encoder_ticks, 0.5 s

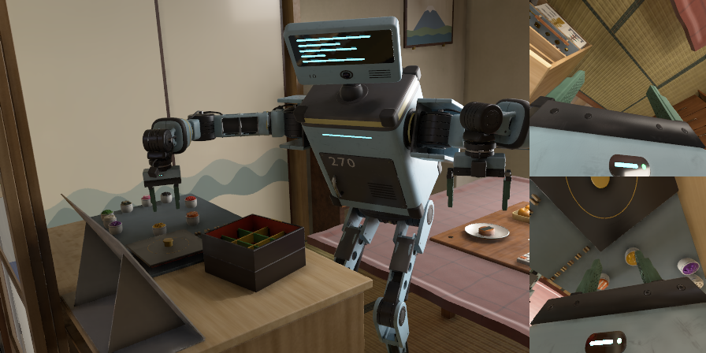R joints 123 58 -88 82 -89 94 -22, 568 -423 116, -1 0 -100, 71 -70 -1, 59. L joints 140 92 -90 125 -80 105 -132, 355 446 188, 0 0 -100, -25 97 0, 110. Torso joints 332. Base. Camera 1615 773 613, -77 -59 -26, -59 80 -6
3448,2709,1047,2977,1031,3112,1797,59,3640,3097,1029,3469,1136,3245,550,110,332,0,0,2048

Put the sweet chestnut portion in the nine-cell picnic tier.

3435,2745,1052,2926,1021,3105,1620,59,3640,3096,1029,3469,1136,3245,550,110,332,0,0,2048
